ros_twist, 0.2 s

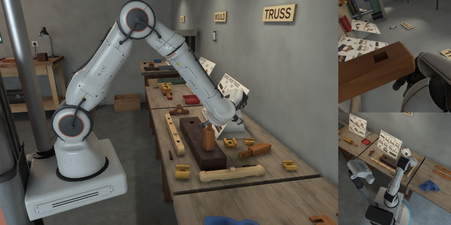R 757 49 188, 75 16 -64, 30 78 55, 38, tips 22 25 176, 21 107 178, 9 62 105, -14 57 94, -31 55 85. Base. Camera 56 -758 592, 37 86 -36, 91 -41 -2

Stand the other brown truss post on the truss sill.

twist: {linear: {x: 0.013, y: -0.076, z: -0.081}, angular: {x: -0.58, y: 0.03, z: 0.35}}
gripper: {position: 0.038}
thumb: {thumb_x: 0.000, thumb_y: 0.000, thumb_z: 0.000}
index: {index_x: 0.000, index_y: 0.000, index_z: 0.000}
middle: {middle_x: 0.000, middle_y: 0.000, middle_z: 0.000}
ring: {ring_x: 0.000, ring_y: 0.000, ring_z: 0.000}
little: {little_x: 0.000, little_y: 0.000, little_z: 0.000}
cmd_vel: {linear: {x: 0.000, y: 0.000}, angular: {z: 0.00}}
